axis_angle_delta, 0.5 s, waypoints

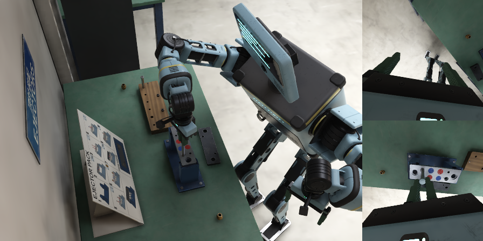R 496 -112 235, 0 0 -100, -7 -100 0, 16. L 387 372 278, -1 0 -100, 17 -99 0, 110. Base. Camera 1078 646 1510, -38 -51 -77, -79 62 -1

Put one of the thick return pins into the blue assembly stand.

right position: 0.0 0.0 -4.5; rotation: 0.58 -0.23 0.78 0.4; gripper: 0.0
left position: 0.0 0.0 -0.1; rotation: -0.25 -0.63 -0.73 0.4
base: 0.0 0.0 0.0
